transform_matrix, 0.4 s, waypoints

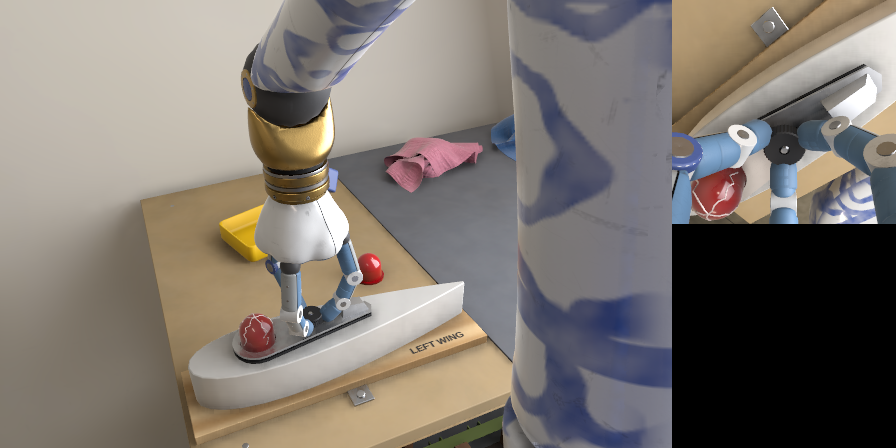R 393 42 923, 0 0 -100, -93 -38 0, 19, tips 0 -18 146, 15 9 145, -15 8 146. Base. Camera -39 167 1306, 80 -30 -52, -38 -92 -5
matrix: 0.380 -0.925 0.001 0.393 -0.925 -0.380 0.000 0.042 0.000 -0.001 -1.000 0.923; gripper: 0.019; thumb: 0.000 -0.018 0.146; index: 0.015 0.009 0.145; middle: -0.015 0.008 0.146
base: 0.000 0.000 0.000

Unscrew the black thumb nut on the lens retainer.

matrix: 0.809 -0.588 0.001 0.393 -0.588 -0.809 -0.001 0.043 0.002 0.000 -1.000 0.923; gripper: 0.004; thumb: 0.000 0.004 0.135; index: -0.009 -0.005 0.130; middle: 0.010 -0.005 0.130
base: 0.000 -0.001 0.000
